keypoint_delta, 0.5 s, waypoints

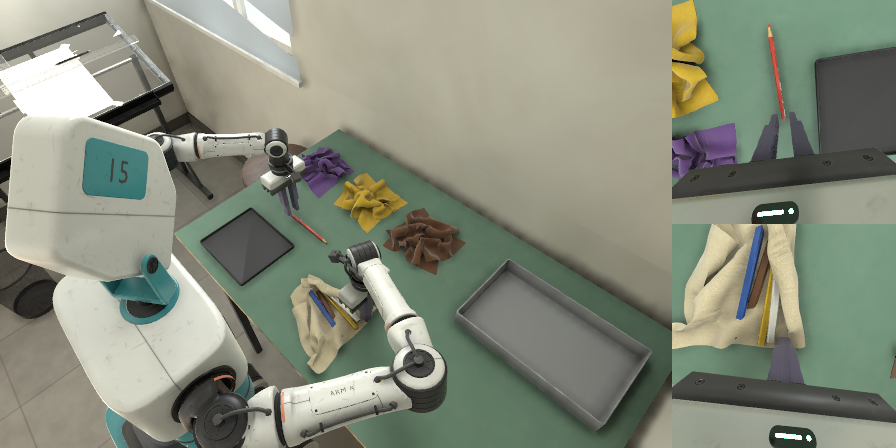R 3 1011 547, 0 100 0, 73 0 68, 0. L -212 977 908, 0 100 0, -73 0 -68, 20. Base. Camera 1025, -6 76 65, 100 7 0

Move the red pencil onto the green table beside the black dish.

R500501500 L514481436485500486514500513 B500500500
